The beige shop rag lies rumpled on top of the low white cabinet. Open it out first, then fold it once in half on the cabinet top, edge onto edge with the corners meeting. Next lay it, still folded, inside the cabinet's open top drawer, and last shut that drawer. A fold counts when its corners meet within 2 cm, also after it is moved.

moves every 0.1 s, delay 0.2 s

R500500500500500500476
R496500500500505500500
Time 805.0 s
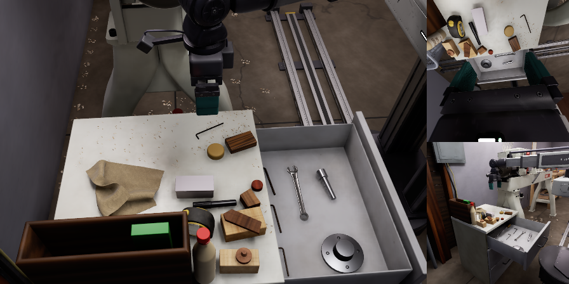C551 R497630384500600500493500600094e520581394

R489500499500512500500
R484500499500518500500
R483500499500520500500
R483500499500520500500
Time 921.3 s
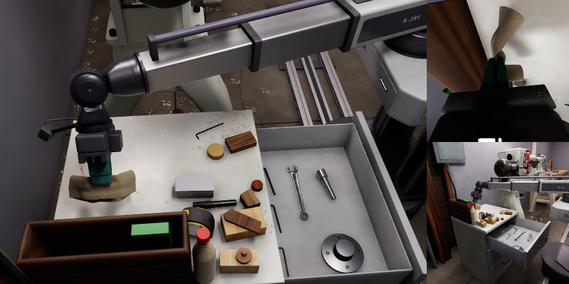C551 R445670360504586449494551586003e466627394

R500522500e499524502
R500514500e499515502
hold
hold
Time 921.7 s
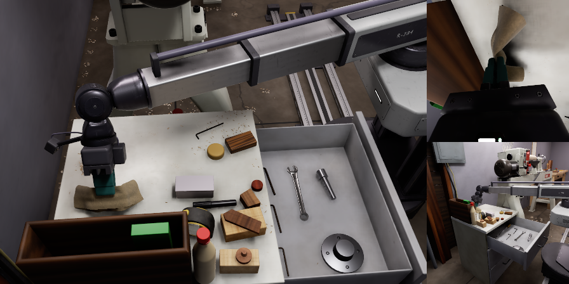C551 R445680360504585448494552585003e466637394

hold
hold
hold
hold
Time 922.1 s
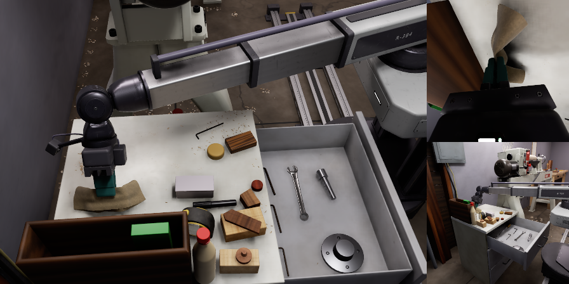C551 R445680360504585448494552585003e466638395

hold
R497505513507500500500
R494510525513500500500
R493512530517500501500
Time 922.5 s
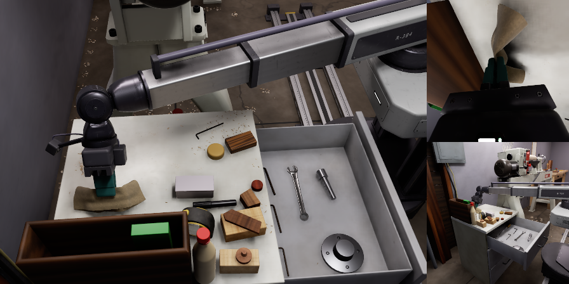C551 R445680360504586448494552585003e466638395

R494512527517500501500
R495511522518500501500
R496509519518500501500
R497506514518500502500
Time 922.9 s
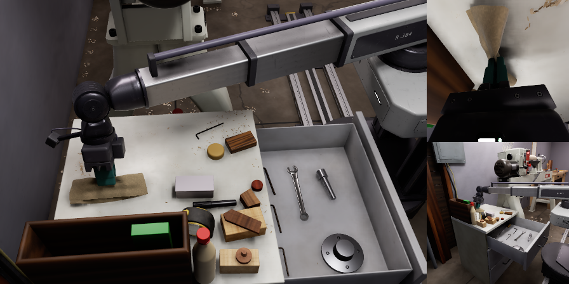C551 R442684371503595468493532594003e464638396

R498504511517500502500
R498503511515500501500
R498502515513500501500
R497501524
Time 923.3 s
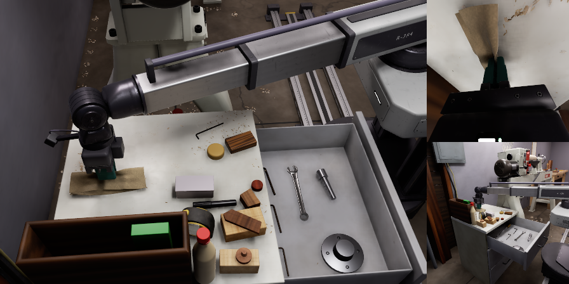C551 R441687377501600491493509599003e464638392

R496500531
R495500537501500500500
R495500537
R496500537
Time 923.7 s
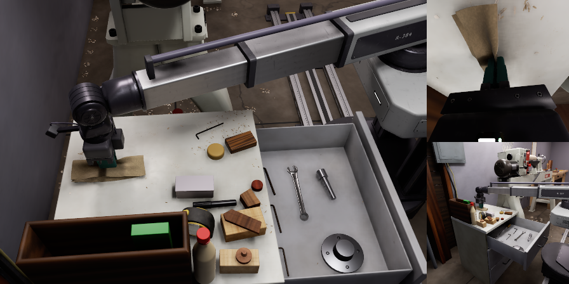C551 R440687387500600499493501600003e463638394

R496500537
R496500537
R495500536
R496500537503501500500
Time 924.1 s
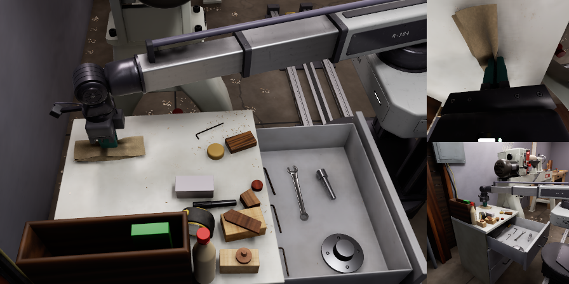C551 R438687401500600500493500600003e462638407

R496500538506501500500
R497499539509500501500
R497499536509500501500
R499499524507500500500
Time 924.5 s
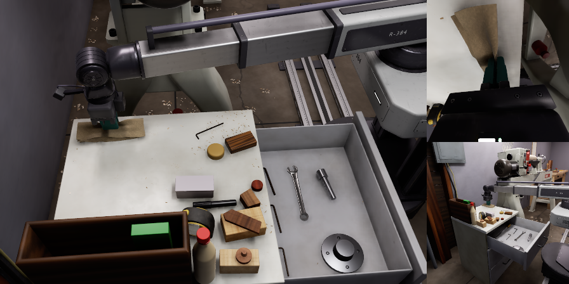C551 R437687416500600505493495600003e461638419

hold
hold
R500500500
hold
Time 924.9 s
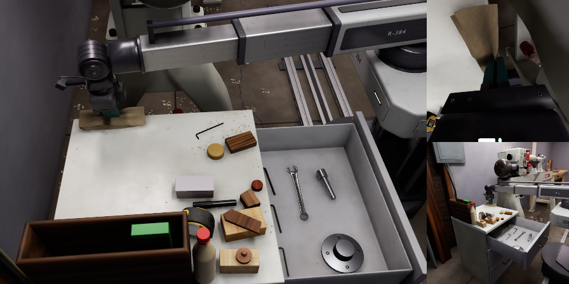C551 R436687424500599512493488599003e461638424

hold
hold
R499500500
hold
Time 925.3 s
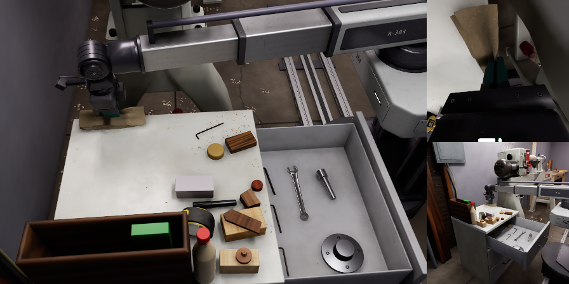C551 R436687424500599512493488599003e461638424

hold
hold
hold
hold
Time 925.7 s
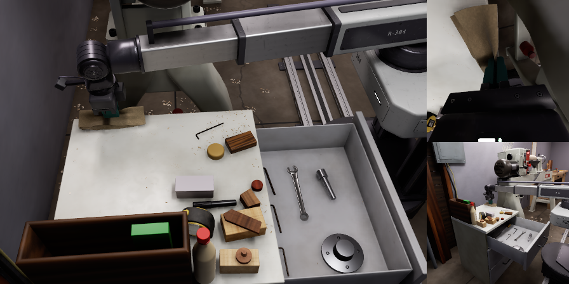C551 R436687424500599512493488599003e460638424

hold
hold
hold
hold
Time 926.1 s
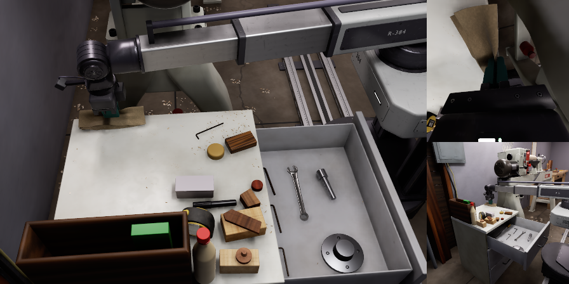C551 R436687424500599512493488599003e460638424

hold
hold
hold
hold
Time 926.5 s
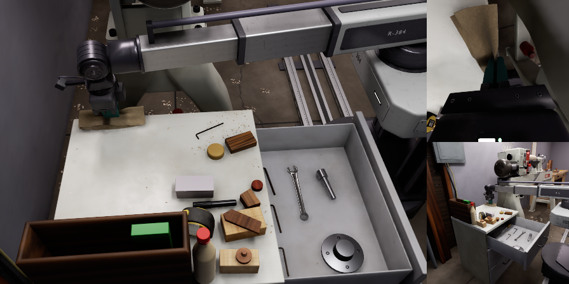C551 R436687424500599512493488599003e460638424

hold
hold
hold
hold
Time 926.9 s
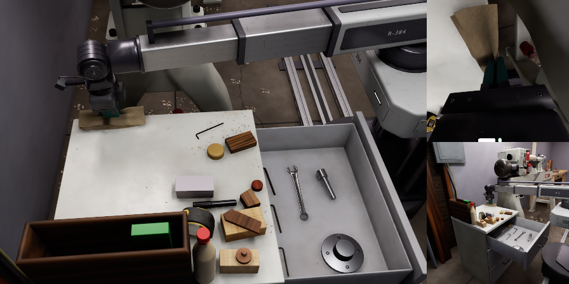C551 R436687424500599512493488599003e460638424

hold
hold
hold
hold
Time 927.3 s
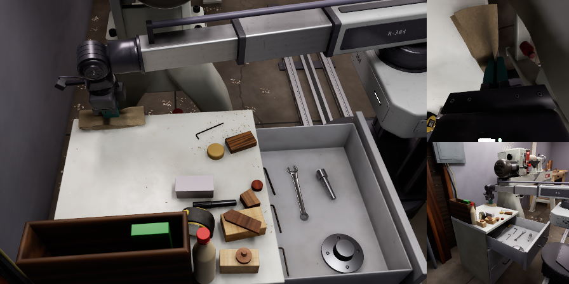C551 R436687424500599512493488599003e460638424

hold
hold
hold
hold
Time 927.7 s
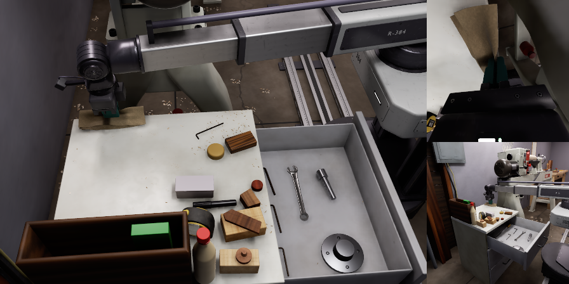C551 R436687424500599512493488599003e460638424

hold
hold
hold
hold
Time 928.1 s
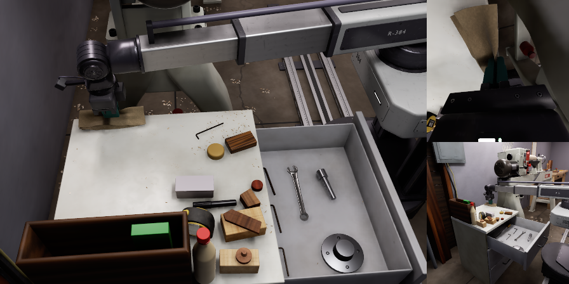C551 R436687424500599512493488599003e460638424

hold
R500499505502500501500
R500499510504499501500
R500499514506499501500
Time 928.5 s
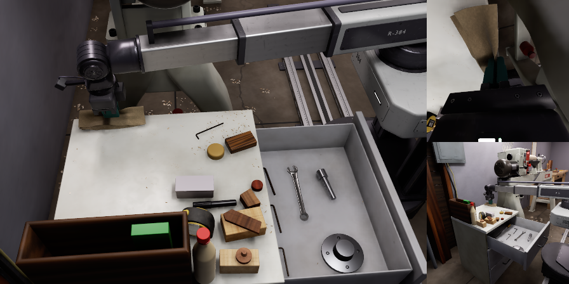C551 R436687424500599512493488599003e460638424

R499499513506500501500
R499499508
hold
hold
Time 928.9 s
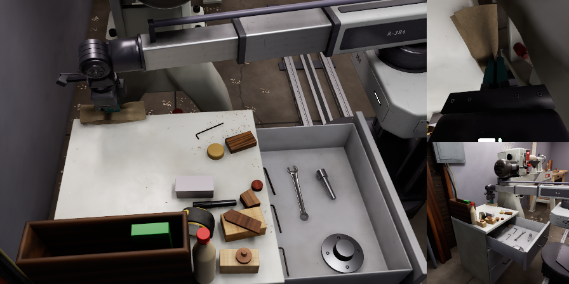C551 R436686429498598519493481598003e461638425

hold
hold
hold
hold
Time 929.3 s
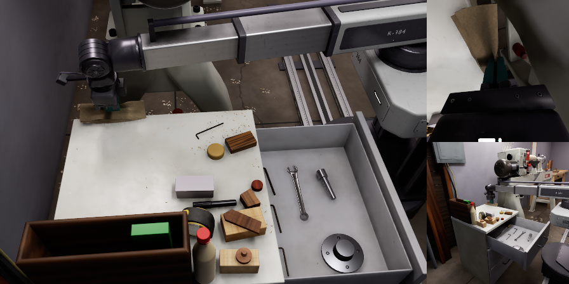C551 R436686430498598520493480598003e461638425

hold
hold
hold
hold
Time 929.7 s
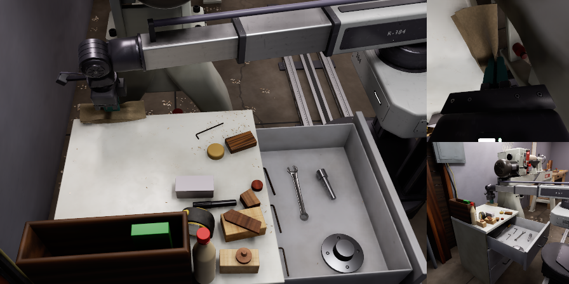C551 R436686429498598520493480598003e461638425

hold
hold
hold
hold
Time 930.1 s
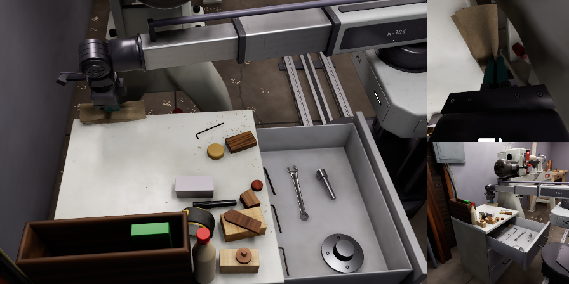C551 R436686429498598520493480598003e461638425

hold
hold
hold
hold
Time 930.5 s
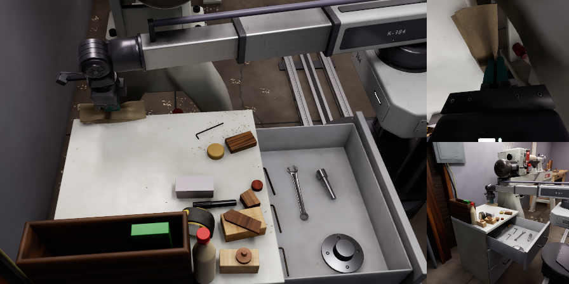C551 R436686429498598520493480598003e461638425

hold
hold
hold
hold
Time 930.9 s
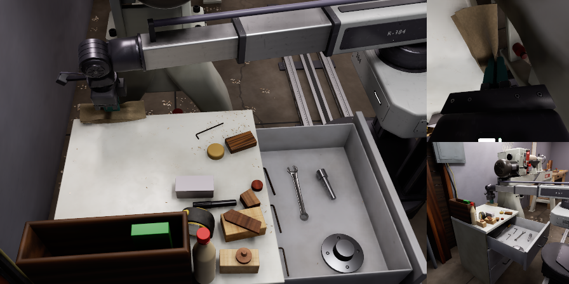C551 R436686429498598520493480598003e461638425

hold
hold
hold
hold
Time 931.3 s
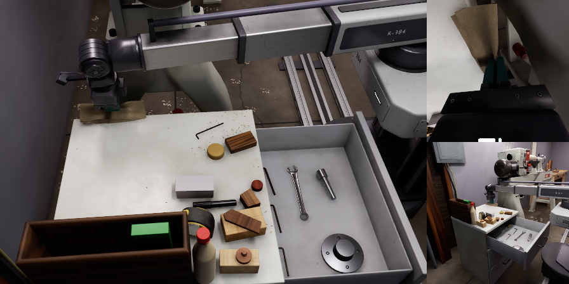C551 R436686429498598520493480598003e461638425

hold
hold
hold
hold
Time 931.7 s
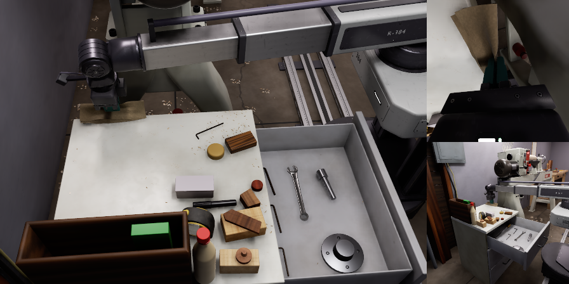C551 R436686429498598520493480598003e461638425

hold
hold
hold
hold
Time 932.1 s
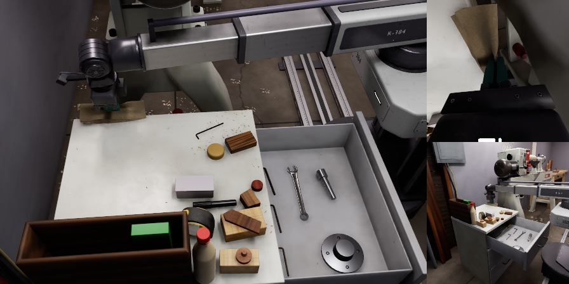C551 R436686429498598520493480598003e461638425

hold
hold
hold
hold
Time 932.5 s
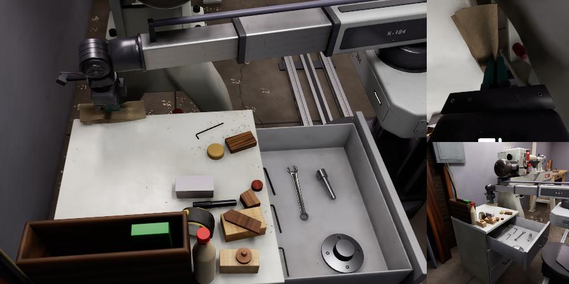C551 R436686429498598520493480598003e461638425

hold
hold
hold
R500504500e501504500
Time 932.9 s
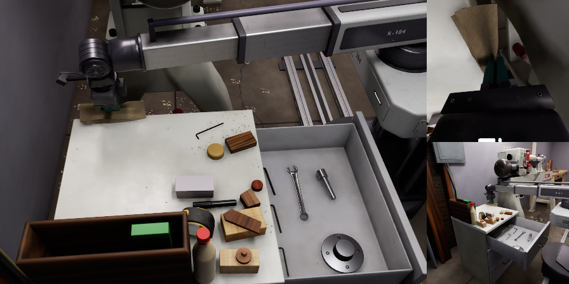C551 R436686429498598520493480598003e461638425

R500509500e501509500
R500513500e501513500
R500510501e501510500
hold
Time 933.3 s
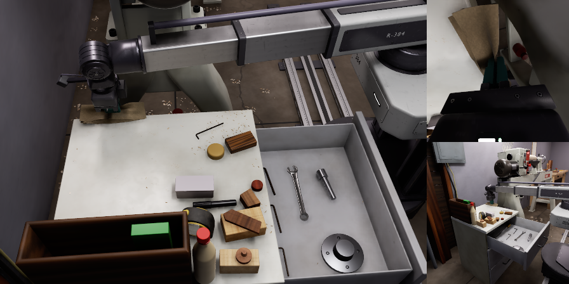C551 R436688429498598520493480598003e461640425

R500501500
hold
hold
hold
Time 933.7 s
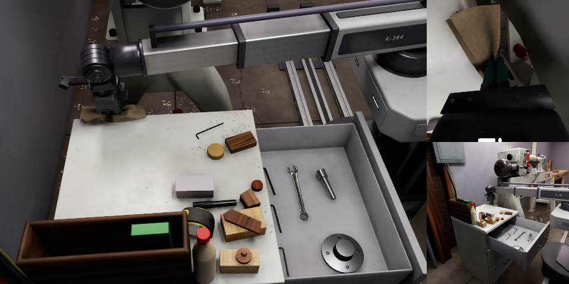C551 R436690430498598520493480598003e461642425

hold
hold
R500499500504501501500
R500498501508501501500
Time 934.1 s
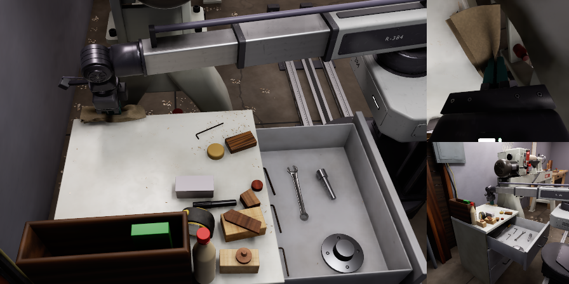C551 R436690430498598520493480598003e461642425

R499496501510502501500
R499495502510502501500
R499494502510503502500
R500495502510502502500
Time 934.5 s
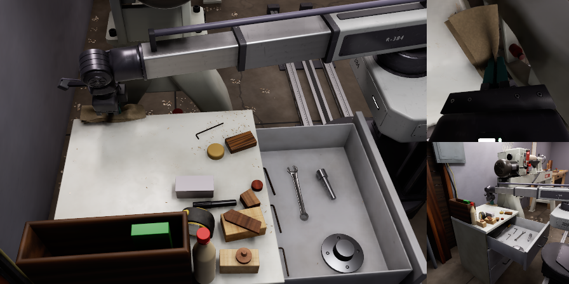C551 R436689430498596529495471596003e461642422

R500496501
R500498501503501500500
hold
hold
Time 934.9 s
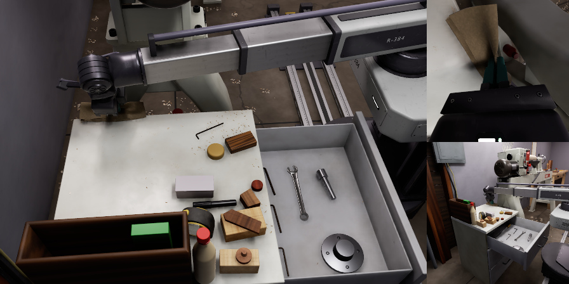C551 R436687431497592539498461592003e461642418

hold
hold
hold
hold
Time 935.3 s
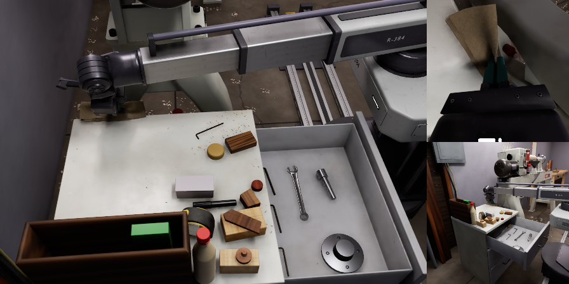C551 R435687431497592539499461592003e461642418

hold
hold
hold
R500501501
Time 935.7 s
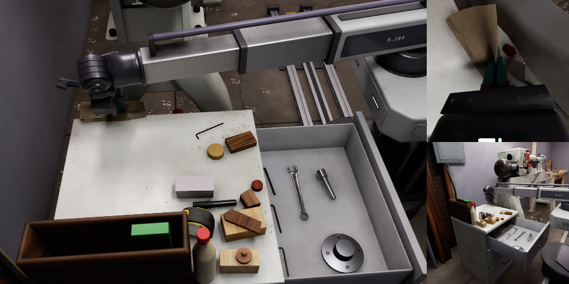C551 R435687431497592539499461592003e461642418

R500501502500501501500
R500500504500502501500
R500499504500503501500
hold
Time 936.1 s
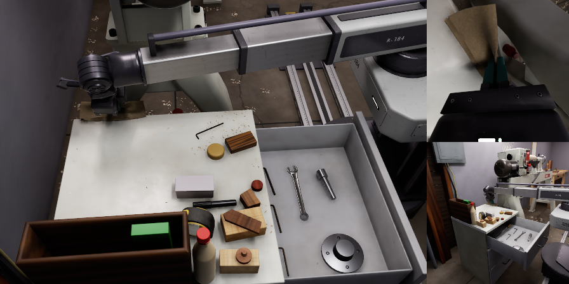C551 R435687431497592539500461592003e461642418

hold
hold
R500500499
R501500496500499500500
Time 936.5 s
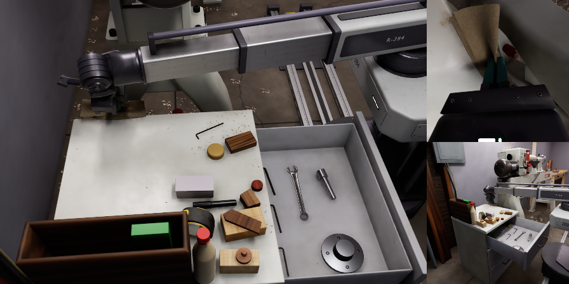C551 R435687432497592539502461592003e461642419

R501500493
R501500490500499499500
R501500490500499499500
R501500489500498499500
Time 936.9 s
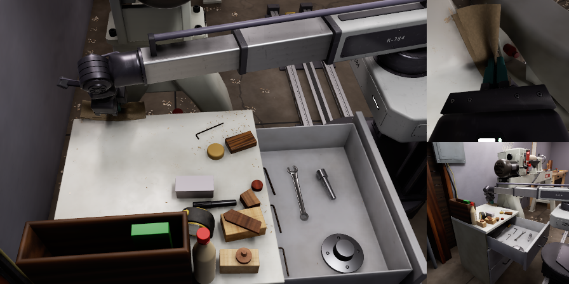C551 R436687431497592539501461592003e462642418

R501500490
R501500489500498499500
R502500490
R502500490
